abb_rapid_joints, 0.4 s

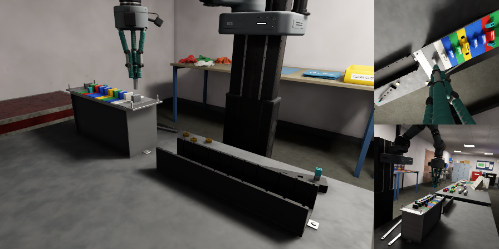R joints 35 -26 46 107 -8 32 -35, 547 -148 278, -1 0 -100, 29 -96 -1, 14. Torso joints 971. Base. Camera 1069 476 408, -74 -57 -36, -62 79 2
MoveAbsJ [35.4,-26.3,45.5,107.3,-7.9,32.3,-34.7], vmax, fine, tool0;
g_MoveTo 14.2;
Set_torso [971.1];
Set_base [0.0,0.0,0.0];

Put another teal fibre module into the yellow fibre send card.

MoveAbsJ [38.6,-18.2,52.6,89.6,-11.6,44.1,-46.2], vmax, fine, tool0;
g_MoveTo 10.8;
